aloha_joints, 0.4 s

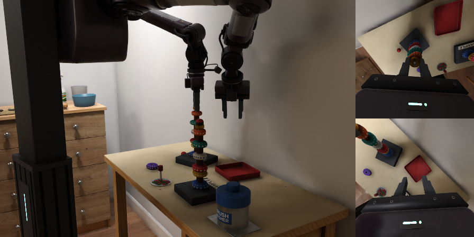R joints 82 72 -102 117 -50 -14 -86, 459 -246 993, 31 21 -93, 57 -82 0, 40. L joints 96 -1 -118 73 -64 14 -55, 501 -32 990, 0 0 -100, -64 -76 0, 25. Torso joints 863. Base. Camera -467 -968 1214, 67 72 -20, 73 -68 -2
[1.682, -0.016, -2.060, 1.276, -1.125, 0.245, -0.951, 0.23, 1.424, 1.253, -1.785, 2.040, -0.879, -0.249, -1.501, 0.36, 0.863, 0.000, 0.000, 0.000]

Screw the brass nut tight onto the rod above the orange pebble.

[1.773, -0.063, -2.205, 1.319, -0.979, 0.345, -1.626, 0.00, 1.425, 1.252, -1.785, 2.038, -0.880, -0.247, -1.500, 0.36, 0.862, 0.000, 0.000, 0.000]
